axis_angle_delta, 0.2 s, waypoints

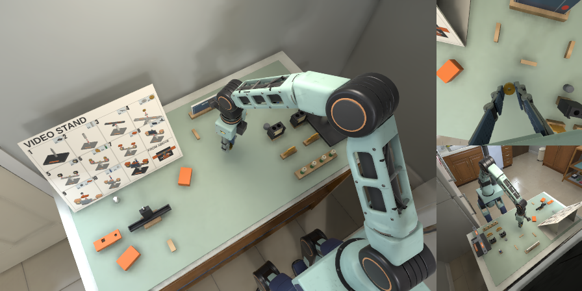R 563 72 89, 1 0 -100, 45 -89 0, 28. Base. Camera 169 357 987, 40 -25 -88, -52 -85 0

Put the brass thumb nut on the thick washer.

position: -2.2 -10.7 4.6; rotation: 0.01 0.01 1.00 23.6; gripper: 0.0
base: 0.0 0.0 0.0
